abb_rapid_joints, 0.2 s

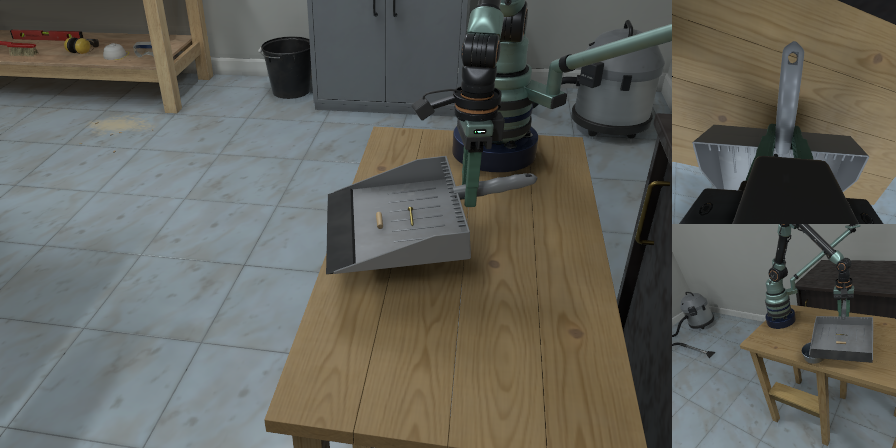R joints -39 17 114 48 -108, 303 241 868, 2 1 -100, 55 84 2, 22. Camera 961 906 1427, -44 -71 -55, -84 55 -4
MoveAbsJ [-38.6,16.9,114.0,47.9,-108.3], vmax, fine, tool0;
g_MoveTo 21.6;

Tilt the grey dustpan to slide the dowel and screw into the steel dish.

MoveAbsJ [-36.5,18.8,110.4,49.3,-101.4], vmax, fine, tool0;
g_MoveTo 0.9;
